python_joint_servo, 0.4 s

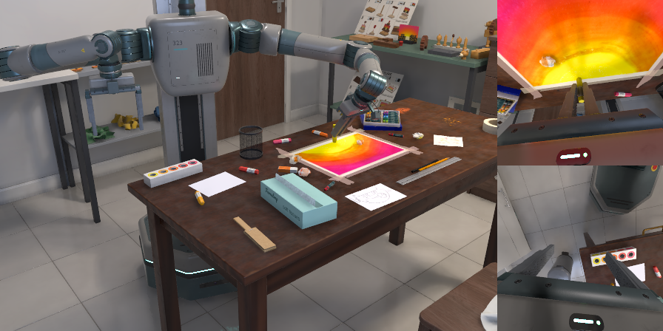R joints 91 61 -78 124 98 -101 64, 484 -318 169, 0 0 -100, 0 100 0, 128. L joints 69 65 -74 91 107 -111 -130, 451 451 44, -54 -19 -82, 34 -94 -1, 14. Torso joints 581. Base. Camera 1997 -349 686, -87 26 -41, 29 96 -2
right.servo_j([1.597, 1.064, -1.353, 2.159, 1.716, -1.764, 1.110])
right.gripper.move(0.128)
left.servo_j([1.202, 1.132, -1.287, 1.589, 1.861, -1.944, -2.276])
left.gripper.move(0.014)
torso.move(0.581)
base.move(0.000, 0.000, 0.000)

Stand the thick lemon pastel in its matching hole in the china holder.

right.servo_j([1.598, 1.065, -1.352, 2.160, 1.717, -1.765, 1.111])
left.servo_j([1.210, 0.952, -1.265, 1.607, 1.887, -1.903, -2.075])
left.gripper.move(0.000)
